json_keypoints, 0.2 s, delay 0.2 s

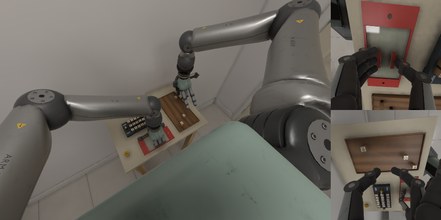R 474 -364 953, 1 -1 -100, -100 -1 -1, 21, tips 0 -20 145, 23 102 129, 0 19 147, -23 99 133. L 364 -130 823, 0 1 -100, 100 0 0, 34, tips 0 26 145, 23 -25 147, 0 -25 147, -23 -24 147. Base. Head -31 56. Camera 116 -40 1499, 48 -29 -83, -52 -85 0
{"right": {"points": [473.3, -363.3, 1072.8, 494.7, -364.3, 952.9, 453.8, -364.5, 952.6], "thumb": [0.0, -20.0, 145.2], "index": [23.0, 102.5, 129.1], "middle": [0.0, 18.6, 146.8], "ring": [-23.0, 98.6, 132.7]}, "left": {"points": [364.4, -131.1, 943.1, 391.2, -130.1, 823.0, 337.5, -129.9, 823.1], "thumb": [0.0, 26.1, 144.7], "index": [23.0, -24.8, 146.7], "middle": [0.0, -25.3, 146.7], "ring": [-23.0, -24.2, 146.5]}, "base": [0.0, 0.0, 0.000], "head": [-0.548, 0.972]}

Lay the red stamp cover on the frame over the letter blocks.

{"right": {"points": [473.0, -363.4, 1072.9, 494.3, -364.3, 953.0, 453.8, -364.5, 952.7], "thumb": [0.0, -20.0, 145.3], "index": [23.0, 103.0, 129.5], "middle": [0.0, 18.2, 146.7], "ring": [-23.0, 102.7, 128.7]}, "left": {"points": [364.1, -130.7, 971.0, 383.4, -129.7, 851.0, 344.8, -129.5, 851.0], "thumb": [0.0, 4.2, 137.3], "index": [23.0, -12.8, 142.7], "middle": [0.0, -12.3, 142.7], "ring": [-23.0, -13.3, 143.6]}, "base": [0.0, 0.1, 0.000]}
